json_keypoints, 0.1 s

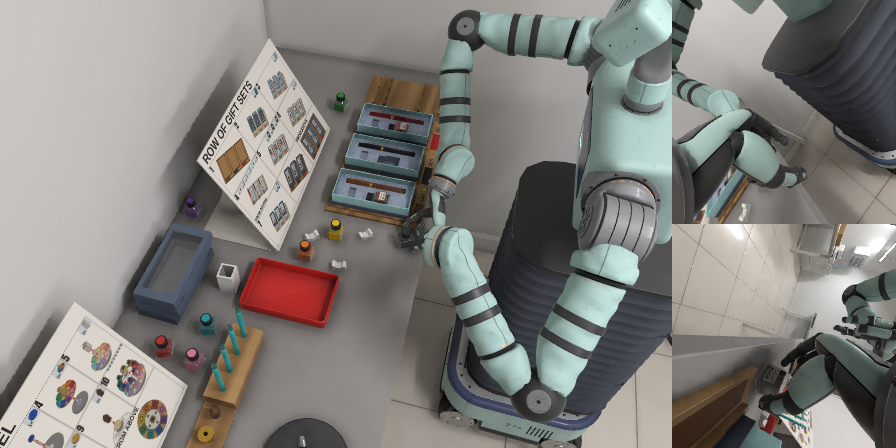R 396 99 21, 67 47 -57, -57 82 0, 31, tips 13 10 104, 13 69 105, 5 36 62. L 291 198 92, 5 -1 -100, 19 98 0, 23, tips 13 -15 104, 13 -64 106, 6 -37 62. Base. Camera 329 938 1142, 17 -58 -79, -96 -28 0
{"right": {"points": [315.6, 42.7, 89.8, 410.9, 77.9, 21.1, 382.0, 119.6, 21.1], "thumb": [12.8, 9.6, 104.5], "index": [12.9, 69.3, 105.2], "middle": [5.3, 36.5, 62.3]}, "left": {"points": [285.0, 199.1, 212.2, 294.8, 219.1, 92.4, 286.7, 176.9, 92.4], "thumb": [13.0, -14.8, 104.5], "index": [12.6, -63.6, 105.5], "middle": [5.6, -37.0, 61.8]}, "base": [0.0, 0.0, 0.000]}

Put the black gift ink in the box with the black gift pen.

{"right": {"points": [315.8, 42.8, 90.0, 407.3, 83.5, 21.3, 386.1, 114.1, 21.2], "thumb": [12.8, 20.8, 104.5], "index": [12.9, 59.1, 105.2], "middle": [5.3, 36.5, 62.4]}, "left": {"points": [285.2, 199.2, 212.1, 295.1, 219.1, 92.3, 287.0, 177.1, 92.3], "thumb": [12.6, -14.3, 104.5], "index": [12.5, -63.6, 105.5], "middle": [5.6, -37.0, 61.3]}}
